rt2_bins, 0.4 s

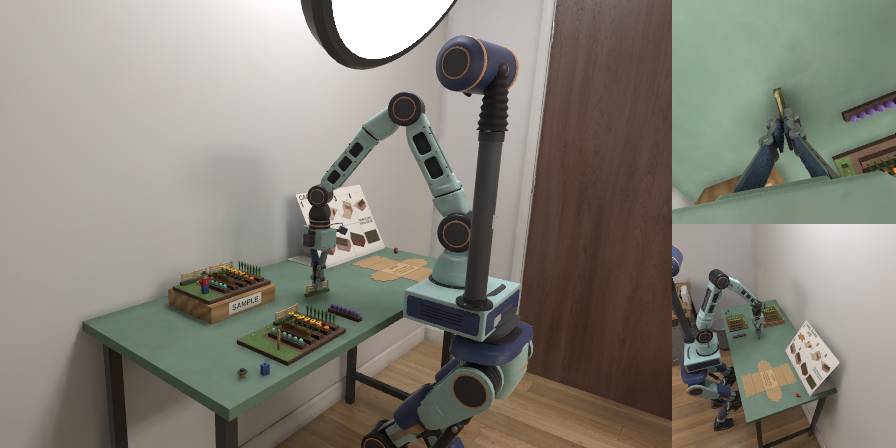R 422 133 45, 1 0 -100, -98 18 -1, 3. Base. Camera -480 1224 554, 60 -77 -22, -79 -62 3

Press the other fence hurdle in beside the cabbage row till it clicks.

0 116 182 162 128 128 138 255 128 128 128
